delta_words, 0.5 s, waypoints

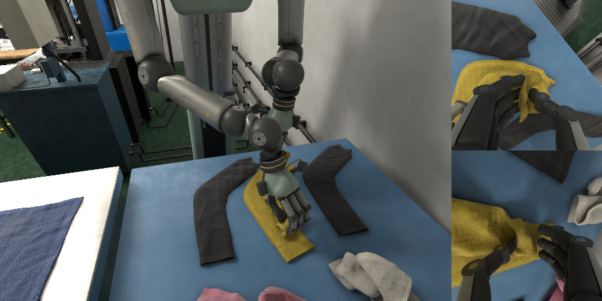R 148 507 352, 27 88 -38, 50 -47 -73, 32, tips 0 -25 144, 23 26 146, 0 25 146, -23 26 146. L 147 450 571, -3 100 -3, 62 5 78, 3, tips 0 11 145, 23 -11 146, 0 -10 147, -23 -7 146. Base. Camera 1378, -1 62 78, 100 2 0

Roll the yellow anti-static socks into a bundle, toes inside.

R down 5 away 1 tipaway 0 close 17t500509501i500492500m500491500r500491500 L right 0 close 3t500498499i500500500m500503499r500500500 B500500500
